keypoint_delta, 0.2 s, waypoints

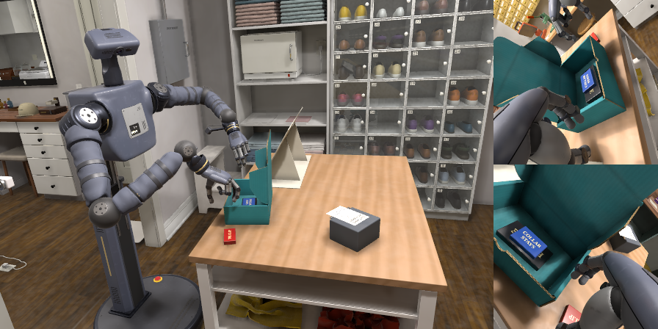R -126 569 1171, 0 100 0, 99 0 11, 63, tips 15 8 124, 24 86 125, 7 86 126, -10 40 66, -21 39 59. L -63 560 1492, 26 96 -10, -13 13 98, 30, tips 15 -24 124, 24 -70 125, 6 -70 125, -10 -40 66, -22 -39 60. Base. Camera 1523, -3 36 93, 100 7 0

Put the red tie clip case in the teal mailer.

R503518461499500505500500496t500500500i500500500m500500500r500500500l500500500 L500500500500501505501500496t500500500i500500500m500500500r500500500l500500500 B500500500
